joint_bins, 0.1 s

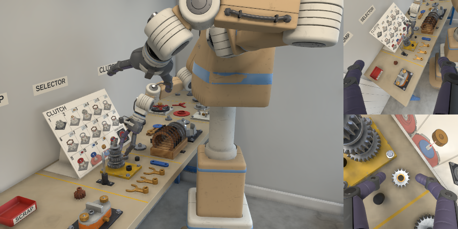R joints 21 20 -45 81 -32 -46 135, 423 -131 905, 40 27 -87, 56 -83 -1, 52, tips 0 -35 146, 0 34 146. L joints 71 120 -63 122 -45 58 129, 248 386 1342, 36 -77 -53, -92 -21 -32, 126, tips 0 75 146, 0 -74 147. Torso joints 727. Base. Camera 122 1136 1511, 6 -94 -32, -100 -6 0

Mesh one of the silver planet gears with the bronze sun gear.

128 126 125 122 137 129 125 104 128 128 128 128 128 128 128 128 128 128 128 128 128 255 128 128 128 128 128 128 128 128 128 128
